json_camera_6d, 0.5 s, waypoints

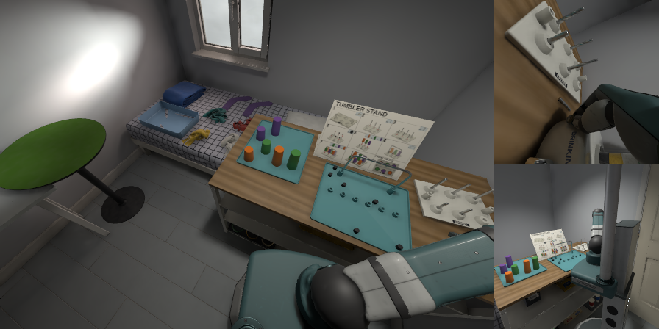R 888 306 672, 41 75 52, 73 -61 31, 0, tips 21 49 122, 16 54 126, 7 45 63. Base. Camera 769, 0 -61 -79
{"arm": {"position": [0.888, 0.306, 0.672], "rotation": [-0.548, -0.252, 0.797, 0.728, -0.613, 0.307], "gripper": 0.000, "thumb": [0.021, 0.049, 0.122], "index": [0.016, 0.054, 0.126], "middle": [0.007, 0.045, 0.063]}, "base": [0.000, 0.000, 0.000]}

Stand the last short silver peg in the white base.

{"arm": {"position": [0.915, 0.278, 0.692], "rotation": [-0.621, -0.238, 0.747, 0.703, -0.591, 0.396], "gripper": 0.010, "thumb": [0.015, 0.029, 0.125], "index": [0.015, 0.065, 0.126], "middle": [0.007, 0.045, 0.071]}, "base": [0.000, 0.000, -0.001]}
